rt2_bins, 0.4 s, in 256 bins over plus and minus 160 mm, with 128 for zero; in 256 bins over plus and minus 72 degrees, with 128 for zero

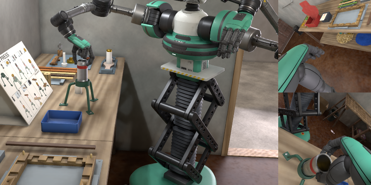R 492 -279 1021, 0 -2 -100, -55 84 -1, 42, tips 13 15 124, 24 73 125, 6 72 125, -10 43 56, -22 42 51. L 418 397 1198, 0 0 -100, -100 0 0, 96, tips 15 12 123, 21 -106 124, 4 -106 125, -13 -107 122, -28 -104 102. Base. Camera 1531 911 1472, -73 -59 -35, -65 76 5

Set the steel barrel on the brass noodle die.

0 129 128 128 128 128 42 184 129 128 129 128 128 128 128 128 128 128 128 128 128 128 128 128 128 128 128 128 128 0 128 128 128 128 128 128 128 128 128 128 128 128 128 128 128 128 128 128
